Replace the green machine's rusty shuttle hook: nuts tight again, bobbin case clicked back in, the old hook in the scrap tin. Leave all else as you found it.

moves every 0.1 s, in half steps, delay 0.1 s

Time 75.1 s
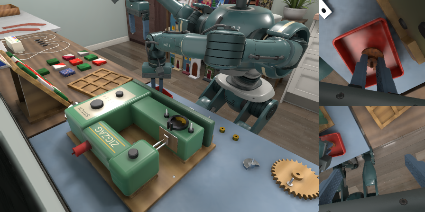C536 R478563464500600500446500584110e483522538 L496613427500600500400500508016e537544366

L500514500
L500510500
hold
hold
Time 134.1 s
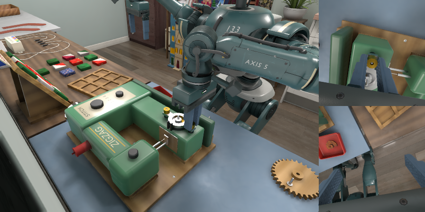C536 R478563464500600500446500584110e483522538 L521589350500600501416500446017e592549331

L503500499498616499500
L501500498498616499500
L501500498498616499500
L501500498497616501500e498506499
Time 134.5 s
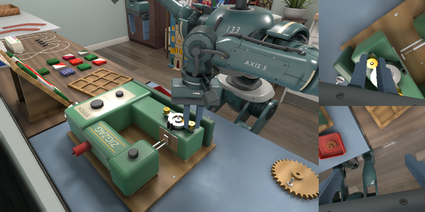C536 R478563464500600500446500584110e483522538 L521589350500600501403500526017e591550330

L501500498498616499500
L501500498498614499500e500500500
L500500500500614500500
L500500500500608500500
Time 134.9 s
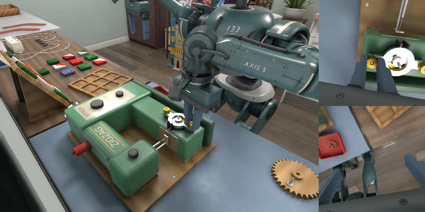C536 R478563464500600500446500584110e483522538 L521589350500600501453500588017e591551330

L500500500499570502500
L500500500499528502500
hold
hold
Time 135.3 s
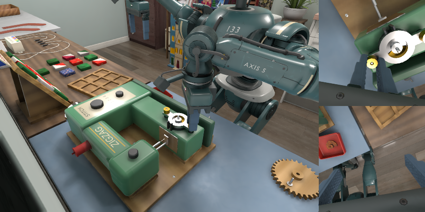C536 R478563464500600500446500584110e483522538 L521589350500600500493500600017e591552330

L500500500500454500510
L500500500498408499500e502490501
L500500500498386499500
L500498500499384502500
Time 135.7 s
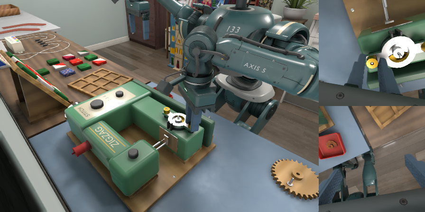C536 R478563464500600500446500584110e483522538 L521589350501600500454500589027e591551330

L500500500499384502500e504492500
L500500500500384500500
L500500500500384500500
L500500500500384500500
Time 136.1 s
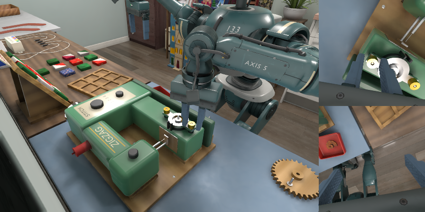C536 R478563464500600500446500584110e483522538 L521589350500600500403500525027e592550331

L500500500500384500500e502492501
L500500500500384500500
L500500500500386500500
L500500500500386500500e502492501
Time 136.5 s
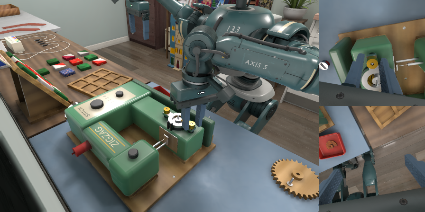C536 R478563464500600500446500584110e483522538 L521589350500600500416500445027e592549331

L500500500500384500500
L500500500500382500500
L500500500500384500500e503488502
L500500500499384502500
